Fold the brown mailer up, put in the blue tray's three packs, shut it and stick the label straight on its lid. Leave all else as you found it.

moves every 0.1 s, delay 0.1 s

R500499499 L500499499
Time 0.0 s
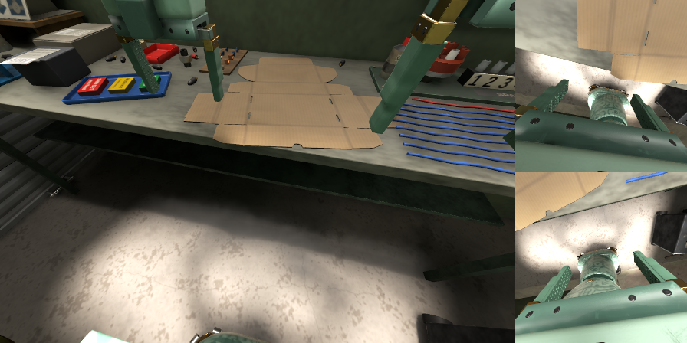C552 R543529282500600499598500479110e605492250 L467538323500600500598500479110e403500295

R500498499 L500498499
R500494498e499495498 L500493498e500491496
R499489498501500500500e498490497 L500488498501500500500e500484493
R499483497e497485495 L500482497e501479491
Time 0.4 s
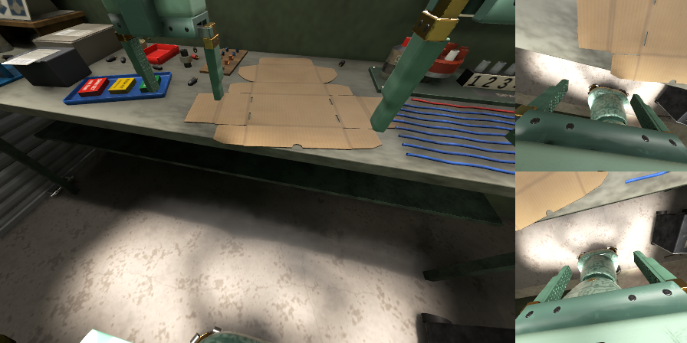C552 R543528284500600500598500479110e605493251 L467538325500600501598500479110e403500296

R500480498e496481493 L499480498e502477491
R500476499e495477491 L500476499e503474490
R500472498e494475491 L500472499e504471489
R500473498e495475491 L500473498e504472490
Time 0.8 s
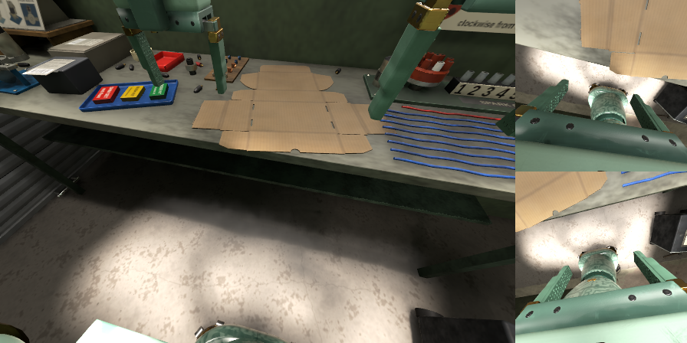C552 R544527288500600500598500479110e604491252 L468537329500600501598500479110e406497296

R500476499e495476491 L500475499e503475491
R500479500e495478492 L500479500e502478492
R500481500501500499500e496480493 L500482500e502480493
R500480499e496480493 L500480499e502479493
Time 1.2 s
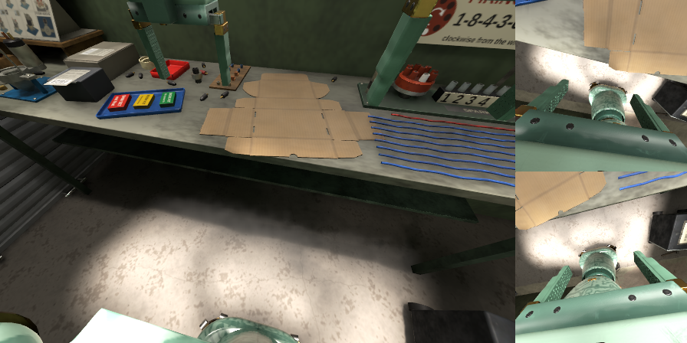C552 R545527293500600500598500479110e603491254 L470537334500600501598500479110e409496298

R500480499e496479493 L500479499e502479493
R500479499e496478493 L500478499e502478493
R500477499e496477492 L500478500e503477493
R500477499e495476492 L500477500e503477492
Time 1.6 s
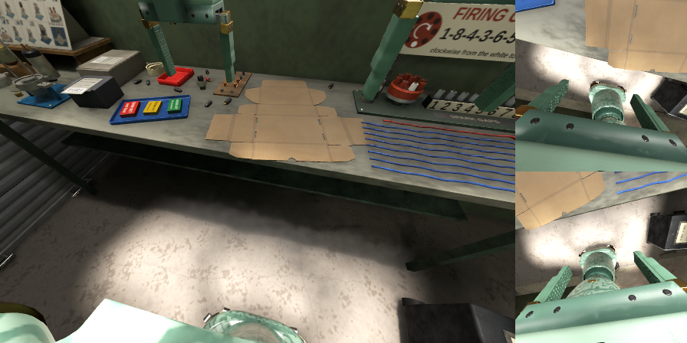C552 R547528298501600501598500479110e602491256 L471537339500600501598500479110e411496300

R500479500e495477493 L500479499e503479493
R500479500e495478493 L500479499e503479494
R500478500e495478493 L500478500e503479494
R500480500e496479494 L500479500e503479494
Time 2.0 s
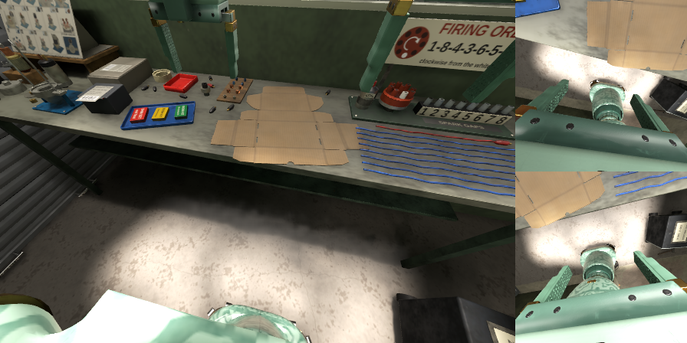C552 R548528303501600500598500479110e601491258 L472538344500600501598500479110e414496302

R500479500e496478494 L500479500e503479494
R500478500e495477494 L500478500e504478494
R500477500e495477494 L500478500e504478494
R500477500e495477494 L500478500e504479494
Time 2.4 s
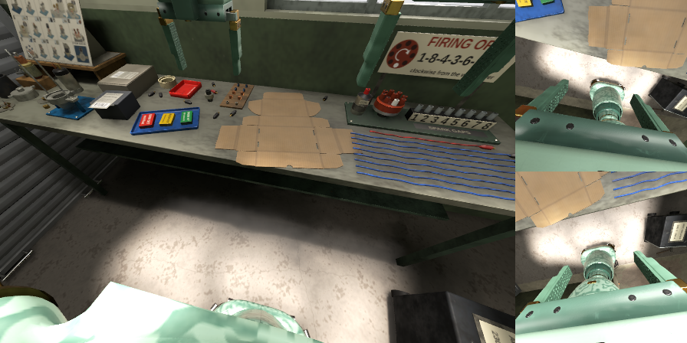C552 R549529309501600501598500479110e600491261 L473538349500600501598501479110e417497305

R500480500e495478494 L500480500e504480495
R501482500e496480495 L500482500e503482496
R501482500499500500500e496480496 L500482500e503482496
R500483500e497481497 L500484500e503483497
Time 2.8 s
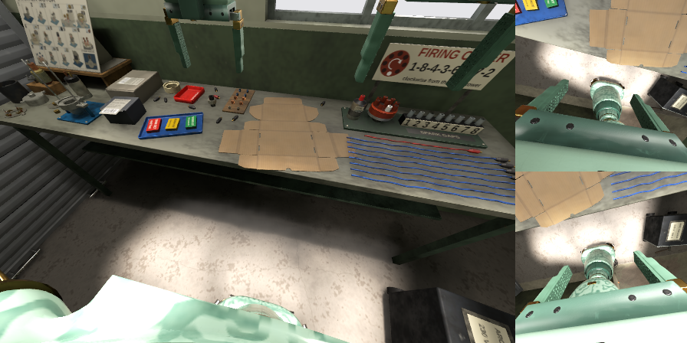C552 R550530313500600500598500479110e599491263 L474539354500600501598501479110e420498307

R499487500e498484497 L500487501e503486498
R500493501e499490498 L501493501e502492499
Re500496498 L501498500499500500500
hold
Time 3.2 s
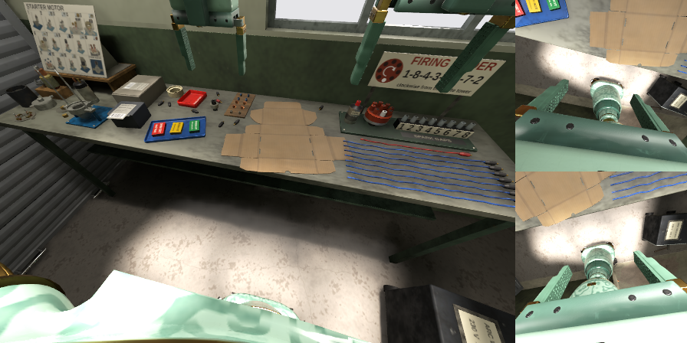C552 R550532316500600499598500479110e599492265 L474542356499600500598501479110e422500309

hold
hold
hold
hold
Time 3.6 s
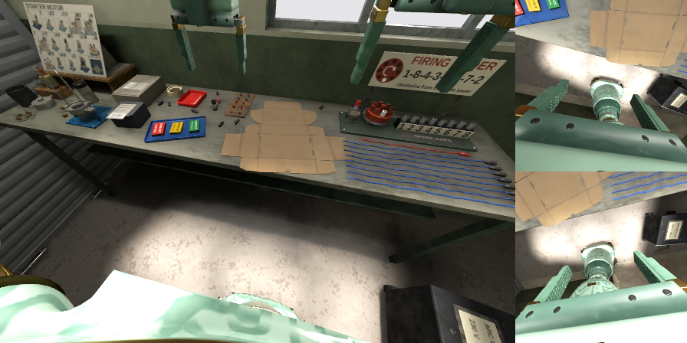C552 R550532315500600500598500479110e599492264 L474542356499600500598500479110e422499309

B502499501
B504499502
L500499500 B507498504
B510497506
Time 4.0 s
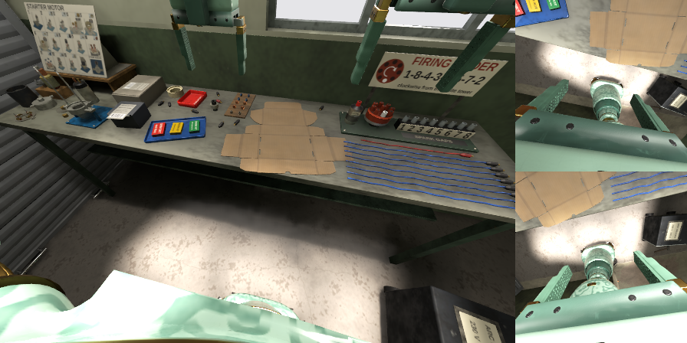C552 R550532315500600500598500479110e599492264 L474542356499600500598500479110e422499309

B513496508
B515495509
B517495510
B519494511
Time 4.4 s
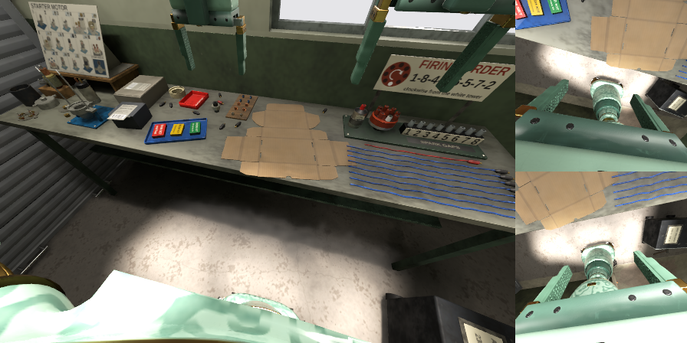C552 R550532315500600500598500479110e599492264 L474542356499600500598500479110e422499309

B521494512
B523493512
B524493513
B524493514
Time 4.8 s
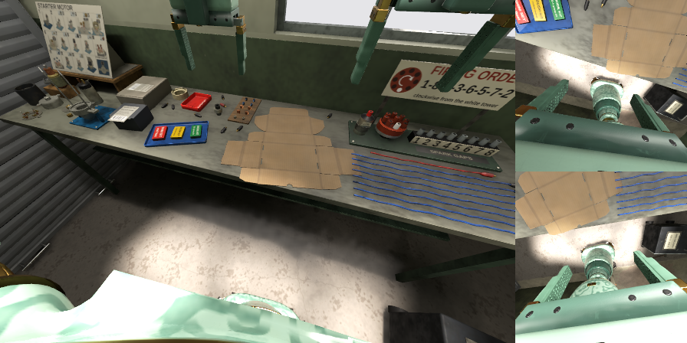C552 R550532315500600500598500479110e598491262 L474542356499600500598501479110e421499308

B524493514
B524493514
B524493514
B523493513
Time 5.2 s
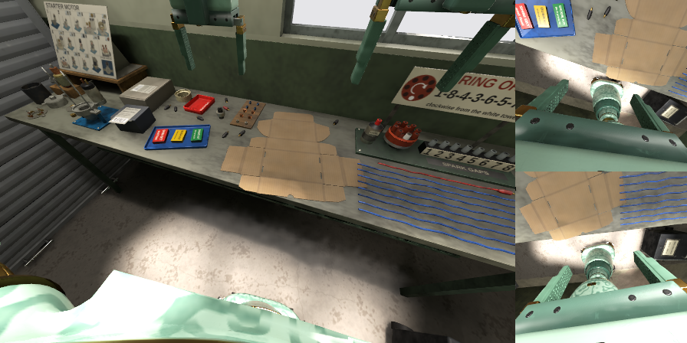C552 R550532315500600500598500479110e599491264 L474542356499600500598500479110e422499309

B522493512
B521494512
B519495511
B517495510
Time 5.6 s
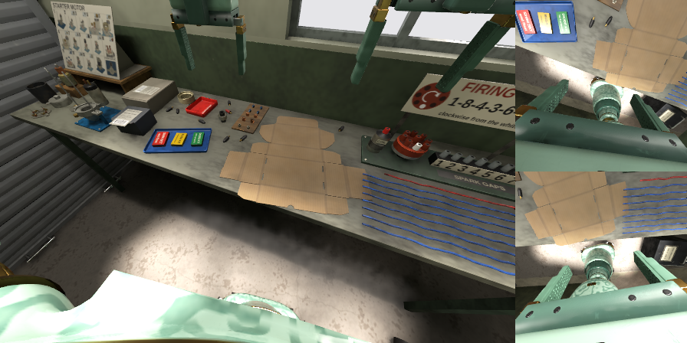C552 R550532315500600499598500479110e599491264 L474542356499600500598500479110e422499309

B515495508
B513496507
B510497505
B507498504
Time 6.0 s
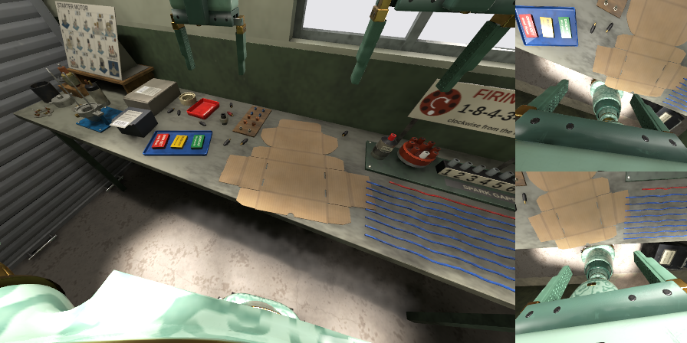C552 R550532315500600499598500479110e598491264 L474542356499600500598501479110e421499309

hold
hold
hold
hold
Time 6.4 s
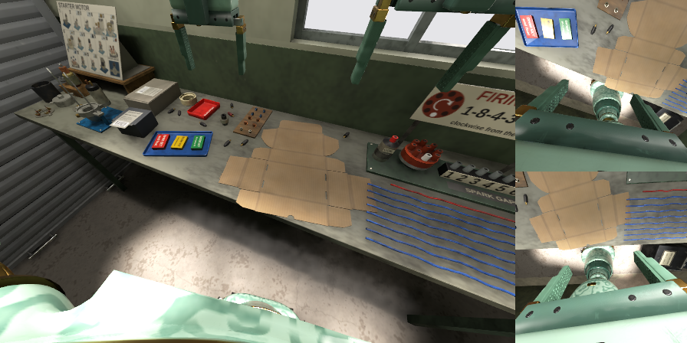C552 R550532315500600500598499479110e599491264 L474541356499600500598500479110e422499309

R499501500500500501500
R496502500500501502500
R493502500500503504500e501502501
R489503500500504506500e502502500
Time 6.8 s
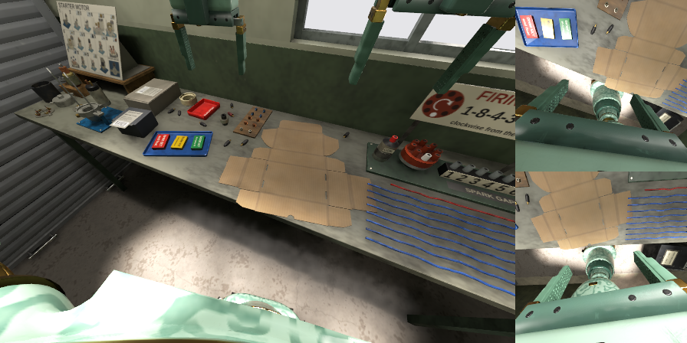C552 R549533316497600499597503477110e599492265 L474542356499600500598500479110e422499309

R486505501500505509500e503503501
R482506501500507511500e504505501
R478505500499509513500e505507502
R474504500497511516500e505508502
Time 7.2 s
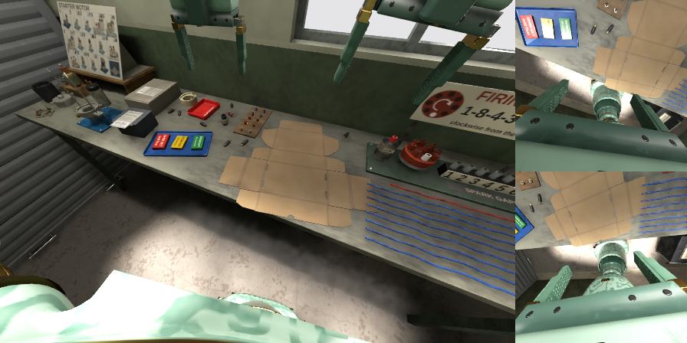C552 R541535316482598500593517467110e600494265 L474542356499600500598500479110e422499309

R470502500496513519500e506508502
R467500499494516521500e507510502
R464495498491519523500e508511502
R461491499488521526500e508512502
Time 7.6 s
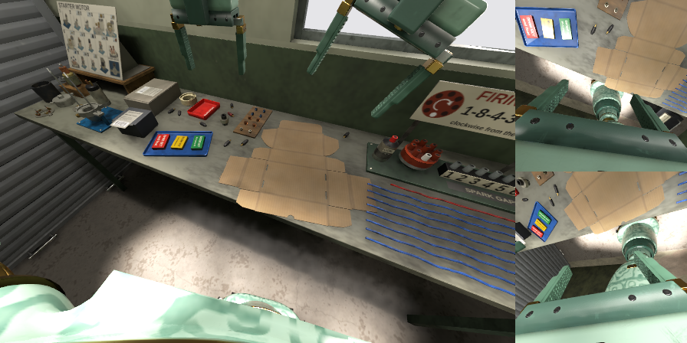C552 R527535316454589498574537445110e603498266 L474541356499600500598500479110e422499309

R460485500485523529500e509512501
R462480502480526531500e510514501
R466473505475528532500e510515501
R470468509470529533500e510516501
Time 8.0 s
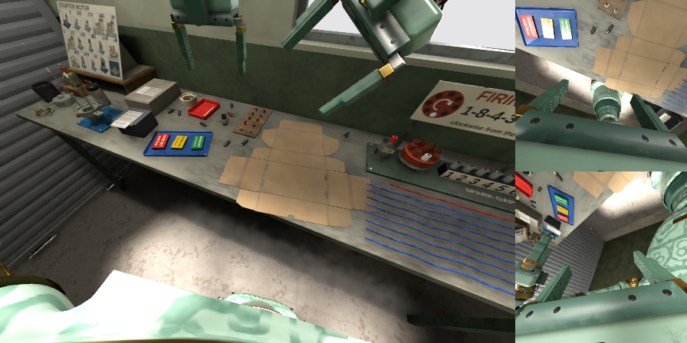C552 R510525317417556501522535409110e606503267 L474541356499600500598500479110e422499309

R476464514465530535500e510517501
R485463520460530537500e510518501
R495465527456530538500e510516499
R505469534452529538500e510517499
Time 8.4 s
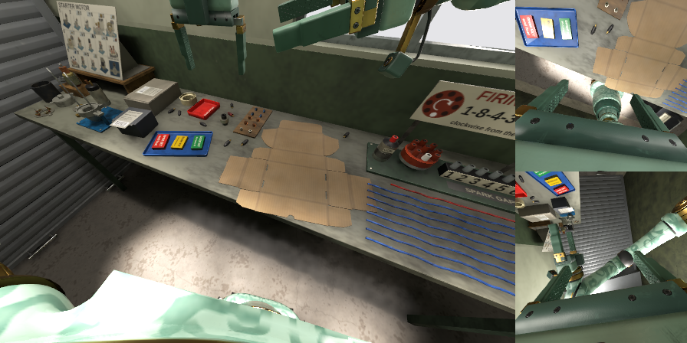C552 R504512325403519517479483404110e610509267 L474541356500600500598500479110e422499309

R515477539449528539500
R524487542447528540500
R532501543446528540500
R539515542446527540500
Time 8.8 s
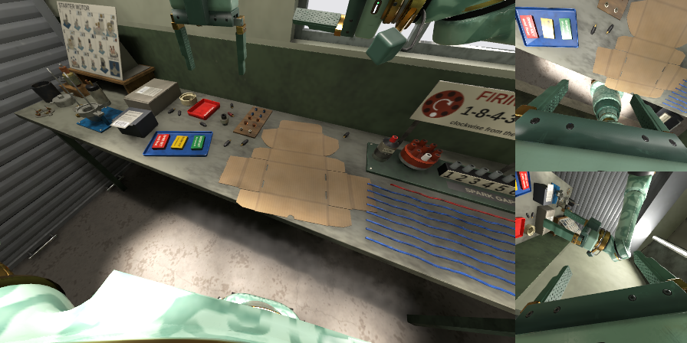C552 R513506343415494553481411459110e614516266 L474542356499600500598500479110e422499309

R543528538447527539500
R545541531448528538500e508515496
R545551521449529537500e508514495
R544559511452530535500e507513495
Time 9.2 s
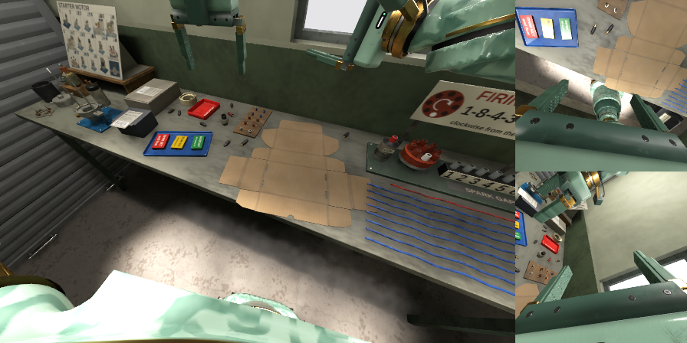C552 R534526357448513585541417538110e617523265 L474541356500600500598500479110e422499309

R541565501454530531500e506513496
R539567490457530528500e506512495
R535566480459530524500e506512495
R532561472462530520500e505510495
